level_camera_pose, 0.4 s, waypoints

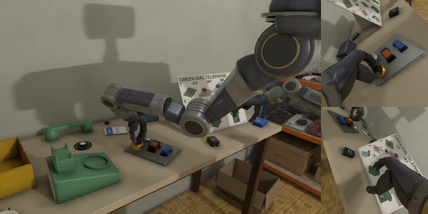R 410 376 955, -21 93 29, -93 -28 23, 63, tips 14 7 125, 24 85 125, 6 86 126, -9 40 66, -21 39 59. L -74 436 801, -1 100 0, -59 0 -81, 17, tips 17 -31 124, 23 -63 125, 6 -62 124, -10 -43 56, -22 -42 51. Base. Camera 489, 2 34 94, 100 -5 0
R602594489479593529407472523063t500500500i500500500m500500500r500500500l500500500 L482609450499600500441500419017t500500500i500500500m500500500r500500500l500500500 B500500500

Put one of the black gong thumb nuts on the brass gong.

R603594489479593529407472523063i500501500l501501500 L482609450500600500417500444020t500502500i500498500m500498500l501501501 B500501500
